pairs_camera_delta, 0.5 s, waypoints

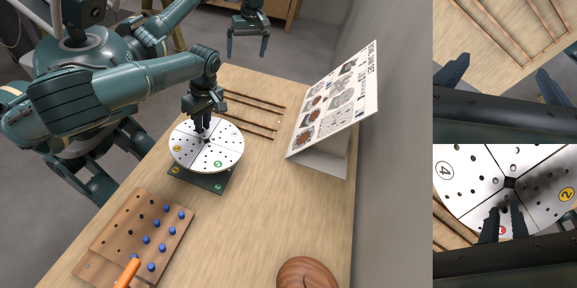R -41 -50 704, -6 67 74, -71 50 -51, 19. L 102 -315 843, -4 66 75, -99 8 -13, 106. Base. Camera 617, 5 -67 -75

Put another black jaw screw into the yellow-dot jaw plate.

R: position x=-24 y=+18 z=-46 rotation rx=+0.1 ry=-3.2 rz=-4.3 | L: position x=+0 y=+0 z=+0
